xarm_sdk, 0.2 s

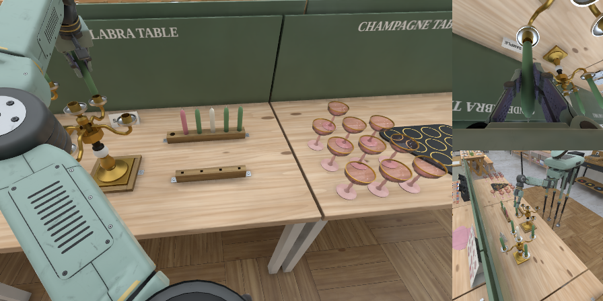R 978 154 1095, 48 18 -86, -32 95 2, 20. Base. Camera 232 -30 1353, 67 -26 -70, -36 -93 0
arm.set_servo_cartesian([977.8, 153.7, 1095.2, 178.7, 30.9, -162.0])
arm.set_gripper_position(142)
base.move(0.0, 0.0, 0.0)

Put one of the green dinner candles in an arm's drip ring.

arm.set_servo_cartesian([977.8, 153.7, 1090.2, 178.3, 30.5, -162.2])
arm.set_gripper_position(0)
base.move(-0.1, 0.0, 0.0)
